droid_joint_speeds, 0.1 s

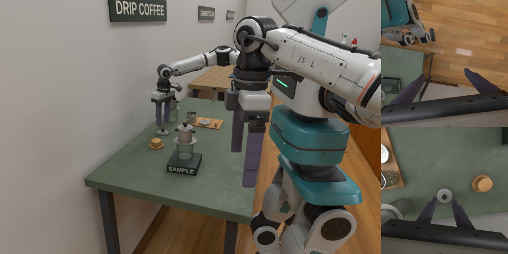R joints 93 46 -108 64 -85 74 -127, 581 -398 68, 7 -5 -100, 58 82 0, 50. L joints 132 75 -106 120 111 -106 46, 339 345 278, 0 0 -100, 0 100 0, 128. Torso joints 384. Base. Camera 462 821 564, -2 -92 -40, -100 1 2

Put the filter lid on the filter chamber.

[-0.11, -0.03, 0.00, -0.05, -0.02, -0.10, -0.01, 0.61, 0.00, -0.01, 0.00, 0.00, 0.00, 0.00, 0.00, 0.00, 0.000, 0.000, 0.000, 0.00]
